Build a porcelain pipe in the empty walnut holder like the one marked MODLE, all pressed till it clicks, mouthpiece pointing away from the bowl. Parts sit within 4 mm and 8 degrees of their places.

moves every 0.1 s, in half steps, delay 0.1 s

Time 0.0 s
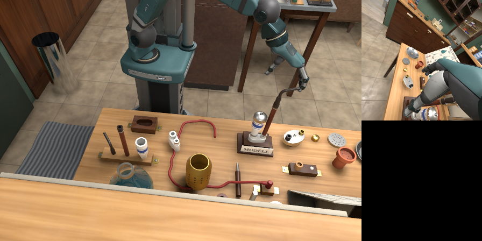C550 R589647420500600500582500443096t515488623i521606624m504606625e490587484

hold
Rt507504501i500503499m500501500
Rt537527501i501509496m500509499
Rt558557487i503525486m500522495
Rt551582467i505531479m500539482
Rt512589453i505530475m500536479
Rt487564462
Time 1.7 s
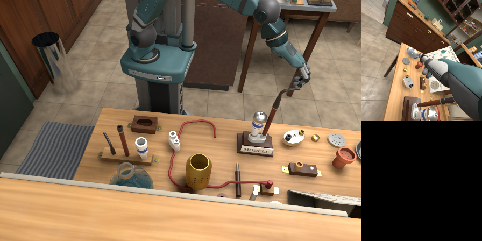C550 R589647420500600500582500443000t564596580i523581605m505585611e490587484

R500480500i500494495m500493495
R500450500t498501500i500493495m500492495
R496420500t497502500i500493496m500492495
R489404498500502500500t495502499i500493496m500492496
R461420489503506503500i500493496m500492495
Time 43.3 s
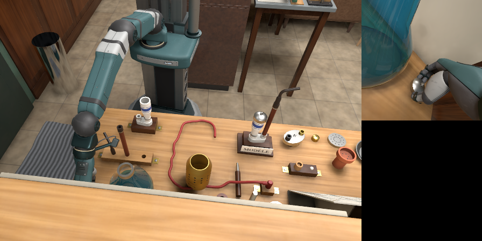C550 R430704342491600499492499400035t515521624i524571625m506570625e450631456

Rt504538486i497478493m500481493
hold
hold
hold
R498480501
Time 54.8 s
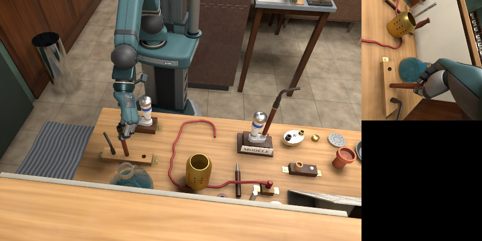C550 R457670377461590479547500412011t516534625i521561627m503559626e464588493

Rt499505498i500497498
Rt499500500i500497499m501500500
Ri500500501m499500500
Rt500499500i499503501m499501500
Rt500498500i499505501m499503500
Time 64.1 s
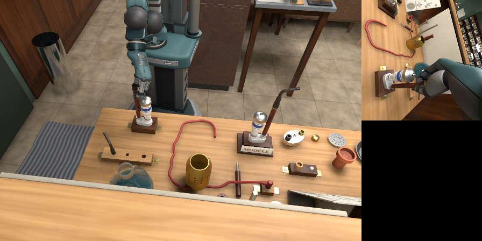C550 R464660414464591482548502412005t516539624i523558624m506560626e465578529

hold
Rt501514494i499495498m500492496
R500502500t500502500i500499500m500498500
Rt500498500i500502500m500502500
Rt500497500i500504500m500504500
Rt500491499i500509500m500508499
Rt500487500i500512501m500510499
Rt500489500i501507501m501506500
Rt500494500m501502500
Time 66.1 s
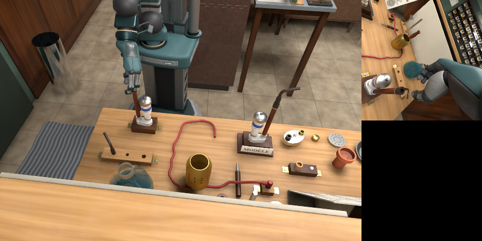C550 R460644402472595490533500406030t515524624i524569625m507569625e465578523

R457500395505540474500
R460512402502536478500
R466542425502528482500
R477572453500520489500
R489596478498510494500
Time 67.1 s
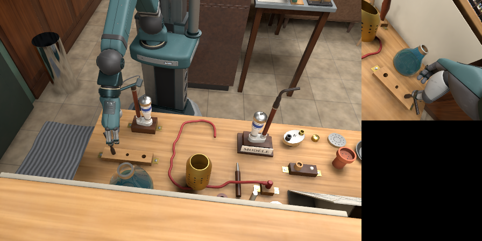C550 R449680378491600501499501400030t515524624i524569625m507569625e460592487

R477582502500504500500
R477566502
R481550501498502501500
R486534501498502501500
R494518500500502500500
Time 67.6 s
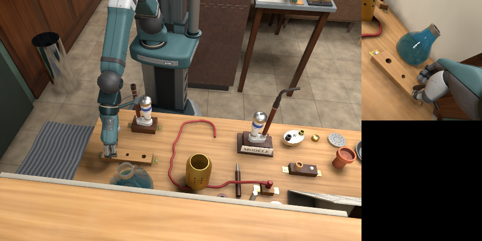C550 R444696378491600500497500400030t515524624i524569625m507569625e457596481

R498504501
hold
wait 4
Rt500510500i497491500m497489500
Rt500511500
Ri498491500
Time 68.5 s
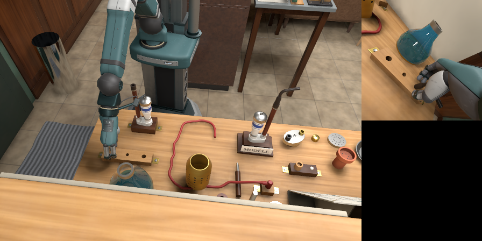C550 R444697378491600501496500400021t515529624i522565625m505565626e457597480

hold
hold
Rt499502500m501499500
Rt499503500i500499500m501498500
Rt499504500i499498500
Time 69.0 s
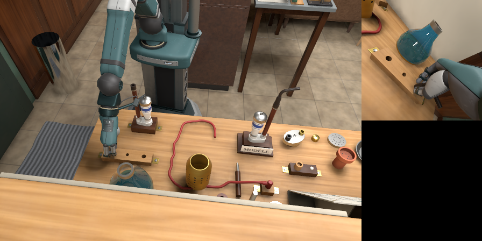C550 R444697378491600501496500400010t515534624i521559625m504559625e457597480

Rt499504500i499497500m501497499
Ri499496499m500496498
Rt500504499i500496499
Rt500504498i500496499m499496497
Rt501505497
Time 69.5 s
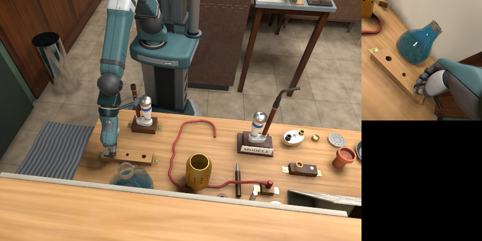C550 R444696378491600501496500400008t515535625i521558626m504558625e457597480

hold
hold
hold
R500486500
R500474500
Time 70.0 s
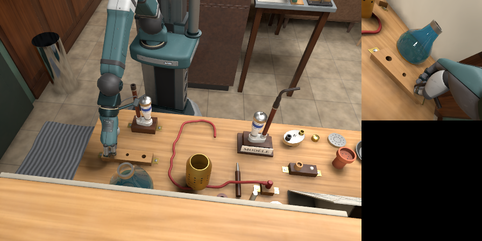C550 R444697378491600501496500400007t515535624i521557626m504557624e457597480

R498468501
R498470501
R500482500
hold
hold
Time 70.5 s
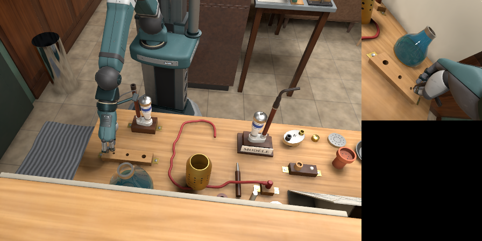C550 R444690378491600501496500400007t515535624i521557626m504557624e457594483

hold
R500478500
R501456502
R508436514
R516428530501500497500
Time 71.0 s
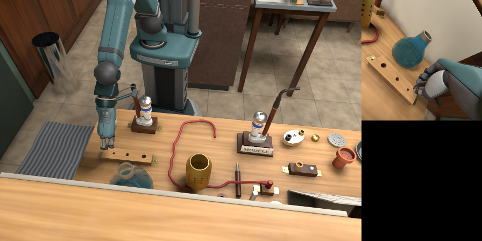C550 R444682379491600500496500400007t515535624i521557626m504557624e458592487

R524420546
R528414556501500497500
R530414561503500497500
R533416562503500497500
R535416563503498497500
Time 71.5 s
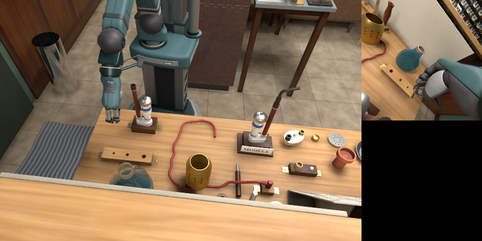C550 R452660393494600501496501400007t515535624i521557626m504557624e462582506

R535416563503498497500
R533420562503498497500
R532426560503498497500
R529436553503498497500
R524450544
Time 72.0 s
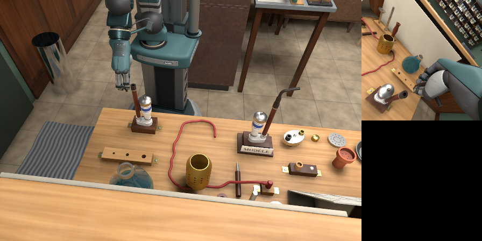C550 R460642408496600502498502400007t515535624i521557626m504557624e464578522

R516476530
R511498517
R507506506502500499500
hold
hold
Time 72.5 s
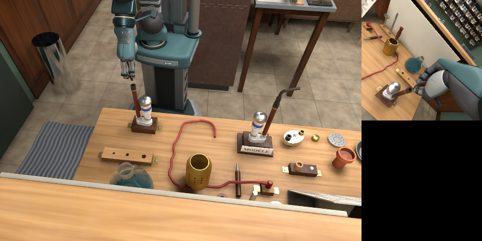C550 R463638413497600503499503400007t515535624i521557626m504557624e465578529

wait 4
R502508499
R503516501
R503516503
R503512503500498500500
R501510502
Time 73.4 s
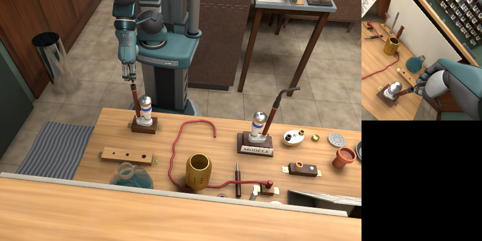C550 R463640414498600503499503400007t515535624i521557626m504557624e465578529

R500508500500500500500
R497506499
R497506497
R497506497
R499506496
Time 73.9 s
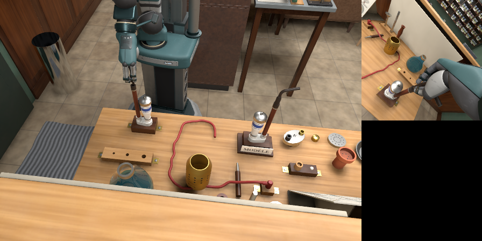C550 R463643413497600503499503400007t515535624i521557626m504557624e465578528

R499508498
R499508498
R498504501
R498502501
hold
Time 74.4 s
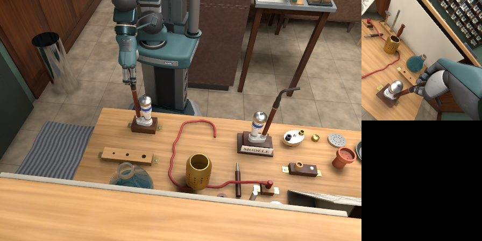C550 R463644413497600503499503400007t515535624i521557626m504557624e465578528

hold
R501502502497500499500i502496499m503500500
R501502504496500500500t501512497i502493498m502497499
R500506504494502500500t501517494i501491496m502494497
R499508503494502500500
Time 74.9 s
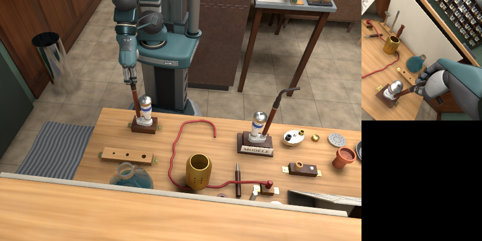C550 R463644414497600501499501400006t516536624i523556625m506558624e465578529

R499510503496500500500t502518493i498492496m500491496
R501512502496500500500t502520492i497491496m499489495
R500514500t503522491i497490496m499488494
R500514500
R500516500i498489496
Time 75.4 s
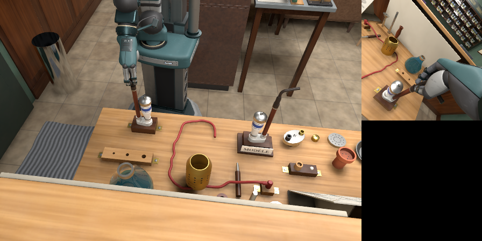C550 R463646414497600496498496400004t516538623i523555625m505558624e465578531

R500518500
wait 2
R500506500
R500504500
R500502500
hold
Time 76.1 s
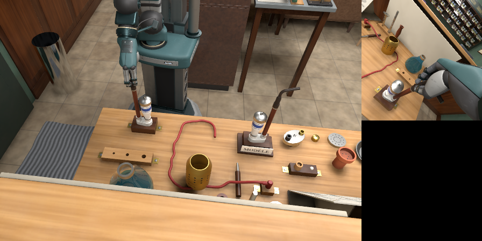C550 R463647414497600497498497400004t516538623i523555625m505558624e465578531

R501502497
hold
R500502500
hold
Rt503516494i498492497m500491496
Rt501506498i499497499m500497499
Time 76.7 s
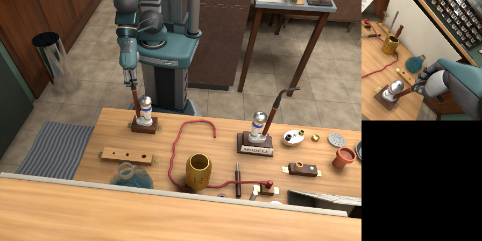C550 R463647414497600497498497400006t517537623i523556625m506559624e465578531

Rt500499500i500501500m500501500
Rt500497500i500503500m500503500
Rt500495500i500505500m500505500
Rt499485500i501515499m500515500
Rt499486501i500516500m501515501
R500498500t499490501i500511500m501508501
Ri500503501m501501501
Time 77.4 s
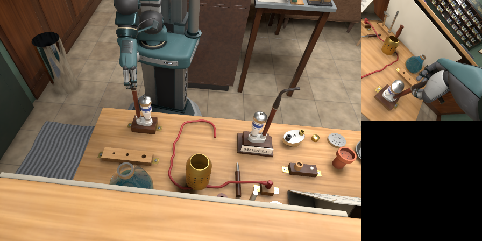C550 R463647414497600497498497400031t516525624i524569625m506572625e465578531

Rm500498500
hold
hold
R502494499
R514460499500498500500
R523426499504496499500
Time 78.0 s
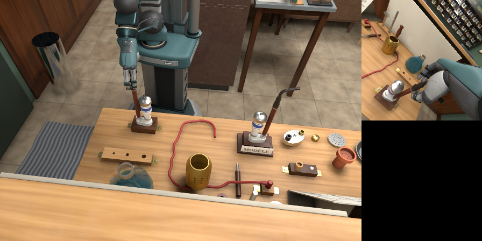C550 R463647414498600497498497400036t515521625i524572626m506573625e465578531

R519422504512508491500
R508440503521524483500
R496464501526532479500
R490480502527536481500
R484490504527536481500
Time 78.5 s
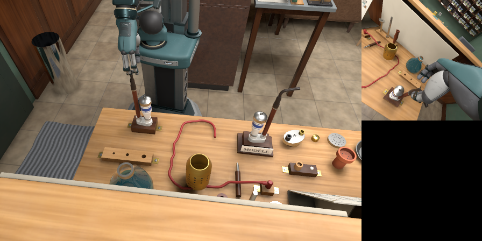C550 R466631415508599509486510401036t515521625i524572626m506573625e465578528

R483494505526538484500
R483498505526538485500
R481500505525538486500
R481502505525538488500
R481502507526540490500
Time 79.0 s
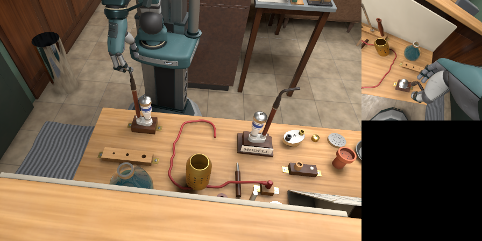C550 R463629417531591526455538419036t515521625i524572626m506573625e464579516

R481504507526540490500
R481506507527540492500
R481514507526538494500
R484522504522534496500
R491530504514520497500
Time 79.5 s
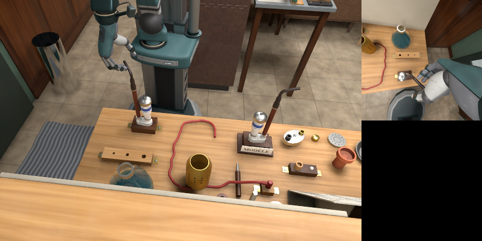C550 R459631419547582532436557448036t515521625i524572626m506573625e462581508

R496532501506508500500
R499522503
hold
R500500500
hold
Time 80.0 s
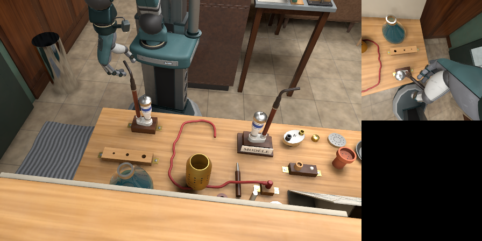C550 R458636419551580532432560458036t515521625i524572626m506573625e461582506

hold
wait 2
R501498497500496500500t500506500i500494500m500495500
R503496497500494500500
Ri500493500
R500500500500498500500t500505500m500495500
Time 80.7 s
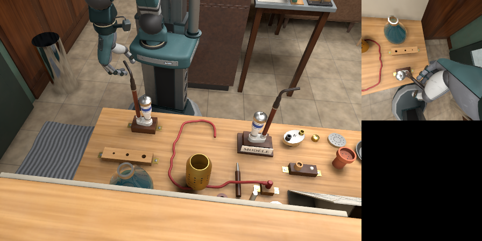C550 R459636419550580534433560456026t515526625i524566626m506568625e461582505

Rt500504499i499497499m500498500
Rt501513497i499493498m500494498
Rt500503499i500498499m500499499
Rt500508498i500496499m500496499
Rt499495501i501504501m500501501
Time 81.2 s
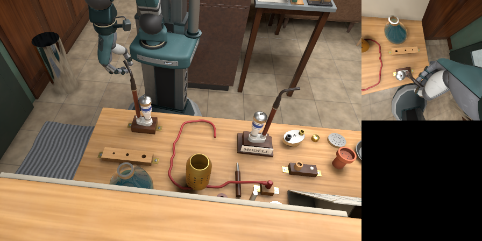C550 R459636419550580534434560456012t516535623i524561624m506563624e461582505

Rt499503502i497495501m498491501
Rt499504501i496491499m498492501
Rt500506501i497494500
Ri499497500
R500498500t501507499i501497500
Rt501509498i501496499
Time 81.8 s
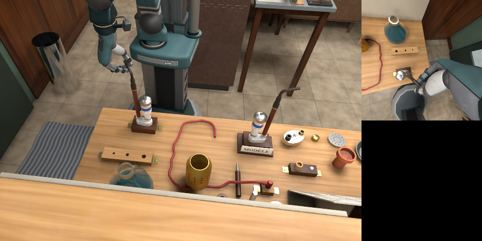C550 R459636419550580534434560456005t515537625i520558626m504555625e461582505

Rt501511497i502494497
Rt501511496i501495497
Ri500494497
Rt501509496i498490496
hold
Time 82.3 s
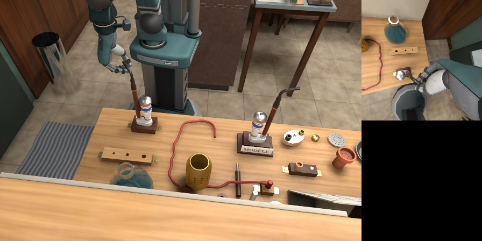C550 R459636419550580534434560456001t516542624i523560626m504555625e461582505

hold
hold
R497500499500490500500
R496500495500478500500
R495500491500468500500
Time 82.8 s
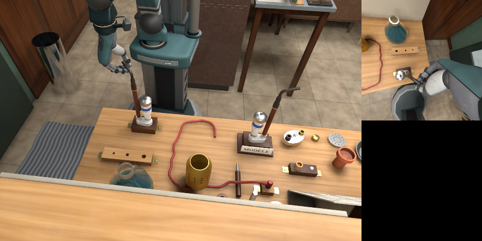C550 R458636419549580535435560454000t516542623i522559625m504555625e461583505

R495500491500460500500
R496498489500452500500
R496498489500446500500
R498500488500448500500
R498500490500454500500
